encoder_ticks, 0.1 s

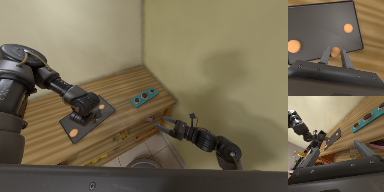R joints -13 18 3 139 -61 -12 -104, 353 -90 156, 48 86 -17, 66 -48 -57, 110. L joints 97 29 -138 138 -77 -49 50, 414 327 74, 43 22 -88, 46 -89 0, 33. Torso joints 817. Base. Camera 126 2 648, 64 1 -77, 2 -100 0
1902,2258,2081,3628,1349,1915,869,110,3150,2374,476,3620,1178,1494,2616,33,817,0,0,2048

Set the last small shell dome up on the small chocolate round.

1903,2258,2081,3628,1348,1914,870,110,3176,2327,527,3570,1213,1558,2521,33,817,0,0,2048
